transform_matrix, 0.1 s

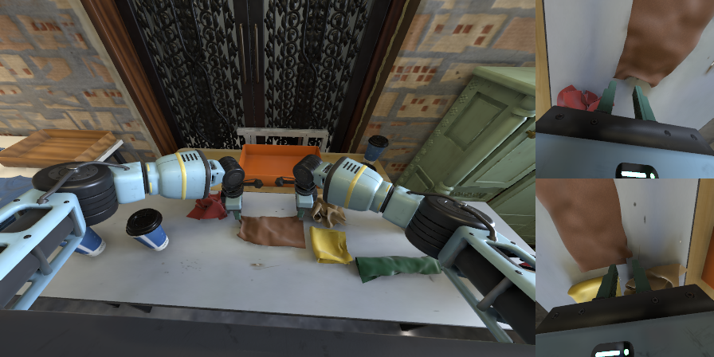R 557 -95 68, -1 0 -100, 100 1 -1, 26. L 540 137 63, -1 0 -100, -99 -10 1, 30. Base. Head 3 45. Camera 161 4 630, 71 4 -71, 5 -100 0
right matrix: -0.008 1.000 -0.007 0.557 1.000 0.008 -0.004 -0.095 -0.004 -0.007 -1.000 0.068; gripper: 0.026
left matrix: 0.103 -0.995 -0.006 0.540 -0.995 -0.103 0.002 0.137 -0.002 0.006 -1.000 0.063; gripper: 0.030
base: 0.000 0.000 0.000
head: 0.054 0.786

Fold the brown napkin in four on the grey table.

right matrix: -0.008 1.000 -0.002 0.564 1.000 0.008 -0.003 -0.088 -0.003 -0.002 -1.000 0.059
left matrix: 0.016 -1.000 0.003 0.546 -1.000 -0.016 0.002 0.132 -0.002 -0.003 -1.000 0.057
